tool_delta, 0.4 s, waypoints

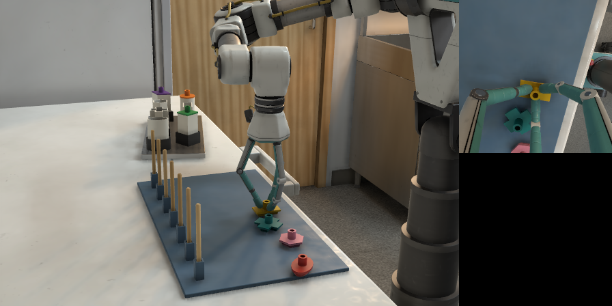R 81 532 1161, 0 100 0, 100 0 -5, 13, tips 0 -12 200, 11 6 200, -11 7 200. Base. Camera 1425, 0 34 94, 100 0 0

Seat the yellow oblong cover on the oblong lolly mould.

R505498485500500500487t500507497i489494496m509494496 B500500500
